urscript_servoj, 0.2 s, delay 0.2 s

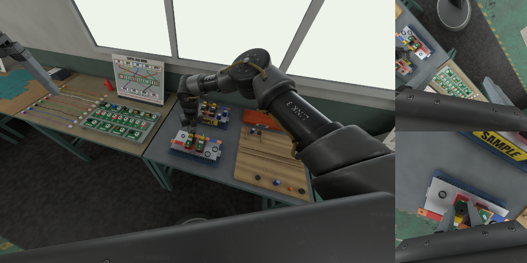R joints 94 -4 -126 65 -58 18 -29, 589 -44 945, 0 0 -100, 21 -98 0, 30. L joints 161 37 -131 115 -79 51 165, 400 321 1362, 0 0 -100, -22 98 0, 110. Torso joints 844. Base. Camera 124 -10 1533, 61 -8 -79, -14 -99 0
servoj([1.6341, -0.0778, -2.1962, 1.1356, -1.0132, 0.3080, -0.5046]) # right
rq_move(186) # right
servoj([2.8083, 0.6416, -2.2834, 1.9991, -1.3847, 0.8892, 2.8742]) # left
rq_move(0) # left
set_torso([0.844])
set_base([0.000, 0.000, 0.0000])

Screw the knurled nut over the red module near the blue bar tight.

servoj([1.5585, -0.0274, -2.0043, 1.0990, -1.1708, 0.1801, 0.1428]) # right
rq_move(222) # right
servoj([2.8096, 0.6435, -2.2838, 2.0005, -1.3852, 0.8890, 2.8737]) # left
set_base([0.000, 0.000, -0.0004])
